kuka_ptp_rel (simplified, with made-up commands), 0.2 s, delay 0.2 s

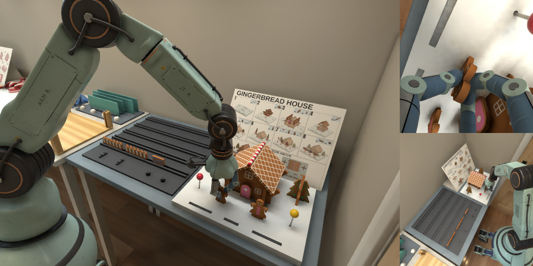R joints 59 26 106 19 41 -64, 251 -414 70, 8 -1 -100, 99 -13 9, 4, tips 0 -13 146, 6 6 144, -6 6 144. Torso joints 226. Base. Camera -267 -554 573, 81 33 -49, 39 -92 1

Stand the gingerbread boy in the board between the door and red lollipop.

PTP_REL {A1 -0.60, A2 0.66, A3 -1.30, A4 -1.73, A5 1.43, A6 1.82}
GRIP(0.0)
